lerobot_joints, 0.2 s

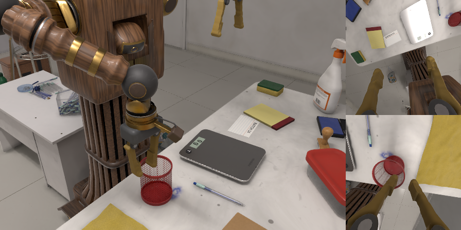R joints 119 41 43 96 -69 -62 41, 492 -281 124, -1 0 -100, 0 -100 0, 28. L joints 161 3 24 99 -12 -65 27, 425 122 346, 0 0 -100, 0 -100 0, 100. Torso joints 335. Camera 914 -641 591, -58 63 -52, 73 68 0
{"right_j1.pos": 119.2, "right_j2.pos": 41.3, "right_j3.pos": 42.7, "right_j4.pos": 96.4, "right_j5.pos": -69.4, "right_j6.pos": -62.1, "right_j7.pos": 41.1, "right_grip.pos": 28, "left_j1.pos": 161.4, "left_j2.pos": 2.9, "left_j3.pos": 24.1, "left_j4.pos": 99.1, "left_j5.pos": -11.7, "left_j6.pos": -64.6, "left_j7.pos": 27.1, "left_grip.pos": 100, "t1.pos": 335.0}

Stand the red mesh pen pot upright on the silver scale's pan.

{"right_j1.pos": 116.1, "right_j2.pos": 40.3, "right_j3.pos": 41.5, "right_j4.pos": 95.6, "right_j5.pos": -70.7, "right_j6.pos": -58.7, "right_j7.pos": 41.6, "right_grip.pos": 28, "left_j1.pos": 161.4, "left_j2.pos": 3.0, "left_j3.pos": 24.1, "left_j4.pos": 99.1, "left_j5.pos": -11.8, "left_j6.pos": -64.6, "left_j7.pos": 27.1, "left_grip.pos": 100, "t1.pos": 335.0}
